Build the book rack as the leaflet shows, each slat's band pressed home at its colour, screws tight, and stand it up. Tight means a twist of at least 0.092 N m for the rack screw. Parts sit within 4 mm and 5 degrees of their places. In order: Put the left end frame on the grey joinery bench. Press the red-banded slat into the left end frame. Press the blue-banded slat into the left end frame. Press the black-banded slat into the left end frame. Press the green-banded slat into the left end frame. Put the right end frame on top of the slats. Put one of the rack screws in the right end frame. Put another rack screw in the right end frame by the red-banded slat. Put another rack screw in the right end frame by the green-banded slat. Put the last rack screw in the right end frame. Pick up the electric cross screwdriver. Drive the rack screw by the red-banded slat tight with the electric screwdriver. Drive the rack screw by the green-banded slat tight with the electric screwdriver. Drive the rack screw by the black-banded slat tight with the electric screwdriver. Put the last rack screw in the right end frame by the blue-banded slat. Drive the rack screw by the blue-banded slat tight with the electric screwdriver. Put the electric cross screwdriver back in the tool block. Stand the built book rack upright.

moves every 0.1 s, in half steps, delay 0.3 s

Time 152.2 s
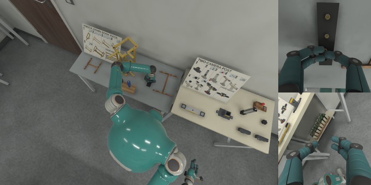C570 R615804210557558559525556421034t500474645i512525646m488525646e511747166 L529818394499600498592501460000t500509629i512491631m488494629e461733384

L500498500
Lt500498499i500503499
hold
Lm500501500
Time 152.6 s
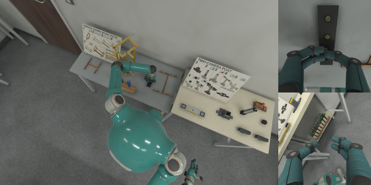C570 R615804210557558559525556421034t500474645i512525646m488525646e511747166 L529817394499600498592501460000t500509629i512492630m488494629e461733385

Lt500498499
hold
hold
Lt500500499i500499500m500498500
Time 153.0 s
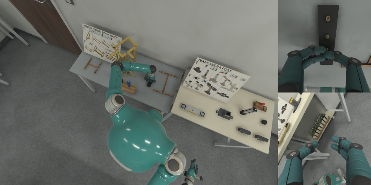C570 R615804210557558559525556421034t500474645i512525646m488525646e511747166 L529817394499600498592501460000t500508629i512494630m488495629e461733385

Lt500504500i500495500m500494501
Lt500507501i500493501m500491502
Lt500507501m500493501
hold
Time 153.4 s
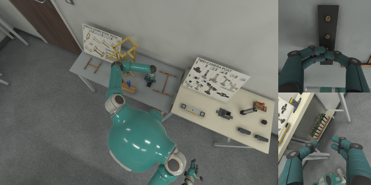C570 R615804210557558559525556421034t500474645i512525646m488525646e511747166 L529817394499600498592501460000t500508629i512493630m488494629e461733385

Li500498500
hold
hold
hold
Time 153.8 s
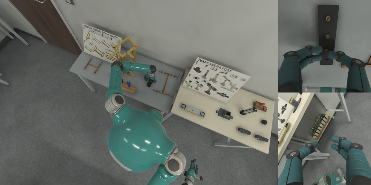C570 R615804210557558559525556421034t500474645i512525646m488525646e511747166 L529817394499600498592501460011t500515629i512487631m488487631e461733385

L500488500
L500478500
L499482502
hold
L500500500500502500500
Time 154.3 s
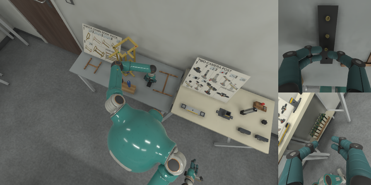C570 R615804210557558559525556421034t500474645i512525646m488525646e511747166 L529815394499600499592500460012t500515629i512486631m488486631e461732385

hold
hold
L502510497
L505518493502498501500
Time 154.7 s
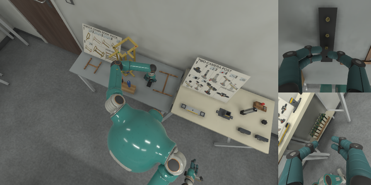C570 R615804210557558559525556421034t500474645i512525646m488525646e511747166 L529813394499600499591500459012t500515629i512486631m488486631e460731385

L503520495
L503514499500500500500
hold
L500502500
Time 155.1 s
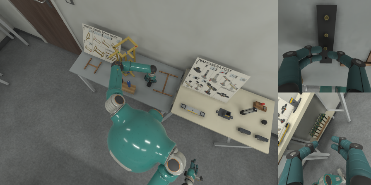C570 R615804210557558559525556421034t500474645i512525646m488525646e511747166 L530816393498600499592501460012t500515629i512486631m488486631e461732385

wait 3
L500502500
L500504500
L500504500
L501504503
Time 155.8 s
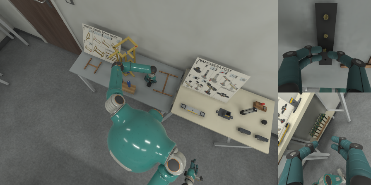C570 R615804210557558559525556421034t500474645i512525646m488525646e511747166 L530817393498600499591501460012t500515629i512486631m488486631e462733384

L501506503
L500506500
L498504499
L500500500
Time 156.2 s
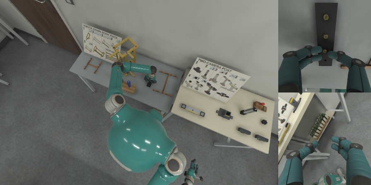C570 R615804210557558559525556421034t500474645i512525646m488525646e511747166 L530818394498600499592501460012t500515629i512486631m488486631e462734384

hold
L500500500
hold
hold
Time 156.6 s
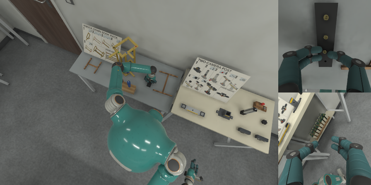C570 R615804210557558559525556421034t500474645i512525646m488525646e511747166 L530819394498600499591501460012t500515629i512486630m488486631e462734384

hold
L498496499
L498492499
hold
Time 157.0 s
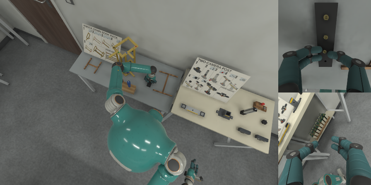C570 R615804210557558559525556421034t500474645i512525646m488525646e511747166 L530819394498600499591501460012t500515629i512486630m488486631e462734384

L500498500
hold
hold
Lt500494500i500505500m500505500
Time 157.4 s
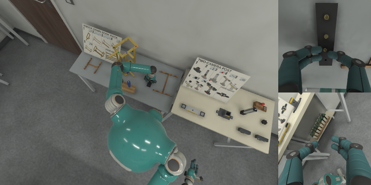C570 R615804210557558559525556421034t500474645i512525646m488525646e511747166 L530818394498600499592501460012t500515629i512486630m488486631e462734384

hold
Li500505500m500505500
Lt500496500i500505500m500505500
Lt500497500i500505500m500505500
Lt500496500i500499500
Lt500500499i500501499m500500499
